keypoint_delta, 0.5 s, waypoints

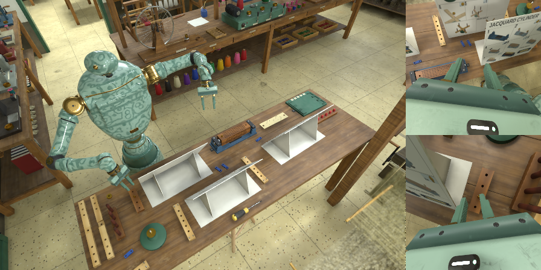R -480 1156 670, 40 89 -21, -48 1 -88, 29. L -17 916 1036, 6 82 -57, -100 1 -9, 50. Base. Camera 1279, -4 74 67, 100 6 0

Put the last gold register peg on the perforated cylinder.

R493554496501499497500498497 L500500500 B500500500
